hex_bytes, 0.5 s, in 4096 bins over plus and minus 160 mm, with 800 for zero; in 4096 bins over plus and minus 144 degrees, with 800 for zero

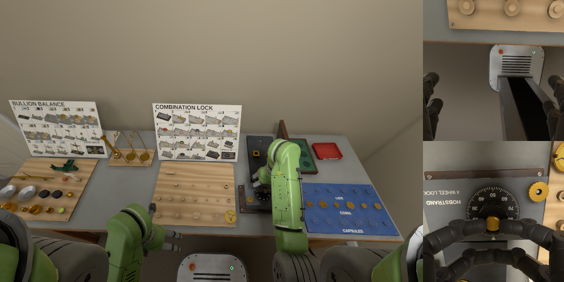R 220 695 294, 0 100 0, -100 0 3, 12, tips 19 -14 131, 18 14 131, -18 5 129, -18 -5 129. L -183 677 88, 0 100 0, 100 0 -2, 126, tips 18 74 147, 18 -74 147, -18 -74 147, -18 74 147. Base. Camera 798, 0 79 61, 100 0 0

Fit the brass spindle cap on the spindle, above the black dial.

81280586B800800800FFF7FD8367E28007C67C48007C17C68008377C67F57FD7FE800800800000800800800800800800800800800800800800800800800
